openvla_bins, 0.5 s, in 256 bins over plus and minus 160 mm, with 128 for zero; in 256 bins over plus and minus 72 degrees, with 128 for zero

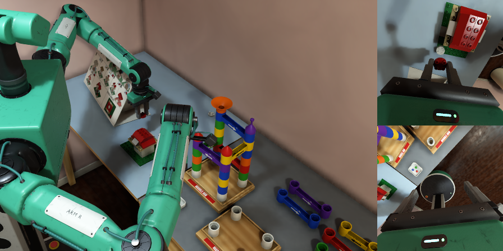R -32 139 1165, -2 76 65, 8 65 -76, 110. L -199 -50 1732, -2 76 65, -75 42 -51, 31. Base. Camera 1234, 2 -76 -65

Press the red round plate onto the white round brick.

128 128 128 128 128 128 255 125 131 131 128 131 131 46 128 128 128
